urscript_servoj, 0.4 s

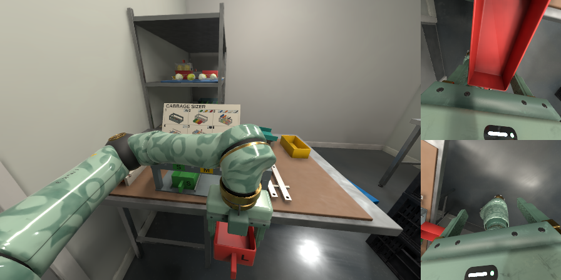R joints 160 62 -111 107 -112 138 -157, 453 -331 231, 0 0 -100, -50 -87 0, 110. L joints 109 26 -76 120 -128 128 65, 431 72 78, 1 0 -100, 27 -96 0, 82. Torso joints 154. Base. Head 25 25. Camera 240 39 397, 82 38 -42, 42 -91 0
servoj([2.7979, 1.0866, -1.9318, 1.8651, -1.9579, 2.4077, -2.7449]) # right
rq_move(0) # right
servoj([1.9109, 0.4592, -1.3253, 2.0997, -2.2278, 2.2278, 1.1377]) # left
rq_move(66) # left
set_torso([0.154])
set_base([0.000, 0.000, 0.0000])
set_head([0.4389, 0.4382])

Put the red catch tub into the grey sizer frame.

servoj([1.9312, 0.4760, -1.3500, 2.0436, -2.2271, 2.2102, 1.0574]) # left
rq_move(78) # left
